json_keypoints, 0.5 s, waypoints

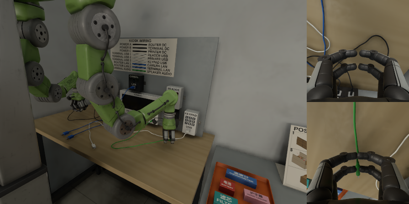R 463 -309 890, 3 -4 -100, 85 53 1, 0, tips 19 -6 129, 18 5 129, -18 10 129, -18 -10 129. L 423 398 923, 4 1 -100, -17 99 0, 3, tips 19 10 131, 18 -9 130, -18 -10 130, -18 9 131. Base. Camera -247 -581 1336, 85 46 -28, 49 -87 6
{"right": {"points": [459.1, -303.7, 1009.9, 454.4, -313.8, 890.0, 471.3, -303.2, 890.1], "thumb": [18.6, -6.1, 128.8], "index": [18.4, 5.4, 128.7], "middle": [-18.4, 9.5, 129.2], "ring": [-18.4, -10.5, 129.1]}, "left": {"points": [417.7, 396.8, 1042.5, 420.9, 409.2, 922.6, 425.0, 386.1, 922.6], "thumb": [18.7, 9.9, 130.6], "index": [18.4, -9.5, 130.3], "middle": [-18.4, -9.6, 130.4], "ring": [-18.4, 8.9, 130.8]}, "base": [0.0, 0.0, 0.000]}

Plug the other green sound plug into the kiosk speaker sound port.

{"right": {"points": [493.0, -268.2, 1015.4, 493.8, -279.9, 895.5, 503.0, -261.1, 895.6], "thumb": [18.6, 11.6, 114.7], "index": [18.4, -22.2, 105.0], "middle": [-18.4, -19.0, 105.5], "ring": [-18.4, 18.2, 105.6]}, "left": {"points": [417.6, 397.1, 1042.4, 421.1, 409.8, 922.5, 425.1, 386.6, 922.5], "thumb": [18.7, 10.3, 130.5], "index": [18.4, -9.8, 130.6], "middle": [-18.4, -9.1, 130.5], "ring": [-18.4, 9.4, 130.3]}, "base": [0.3, 0.0, 0.001]}
